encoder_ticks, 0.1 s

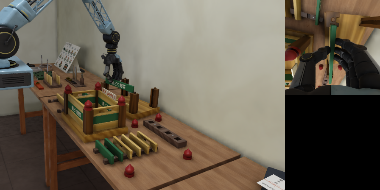R joints -20 43 -4 98 3 33 4, 749 204 212, 10 1 -100, 98 18 10, 7, tips 0 -16 175, 30 14 178, 0 13 178, -30 13 178. Torso joints 666. Base. Camera -96 -1284 648, 57 77 -30, 82 -57 7
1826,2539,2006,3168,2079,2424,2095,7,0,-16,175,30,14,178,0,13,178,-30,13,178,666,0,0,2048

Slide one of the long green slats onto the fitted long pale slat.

1825,2547,2005,3170,2080,2412,2095,0,0,8,164,30,2,173,0,2,173,-30,0,173,666,0,0,2048
